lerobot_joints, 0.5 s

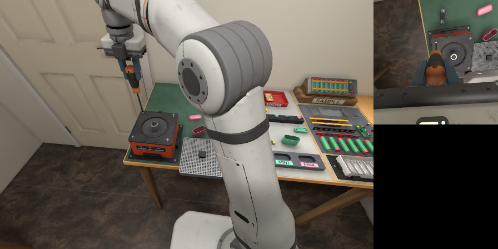R joints -45 25 65 0 89 -134, 467 408 274, 0 0 -100, -1 -100 0, 31. Torso joints 352. Base. Head 8 48. Camera 2 161 579, 66 9 -74, 14 -99 0
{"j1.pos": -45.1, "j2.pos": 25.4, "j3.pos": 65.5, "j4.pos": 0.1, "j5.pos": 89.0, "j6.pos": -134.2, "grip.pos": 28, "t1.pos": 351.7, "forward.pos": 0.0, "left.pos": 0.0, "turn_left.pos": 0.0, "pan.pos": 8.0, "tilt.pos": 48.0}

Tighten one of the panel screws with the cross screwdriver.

{"j1.pos": -44.9, "j2.pos": 25.3, "j3.pos": 67.2, "j4.pos": 0.1, "j5.pos": 87.5, "j6.pos": -153.4, "grip.pos": 20, "t1.pos": 351.7, "forward.pos": 0.0, "left.pos": 0.0, "turn_left.pos": 0.0, "pan.pos": 8.0, "tilt.pos": 48.0}
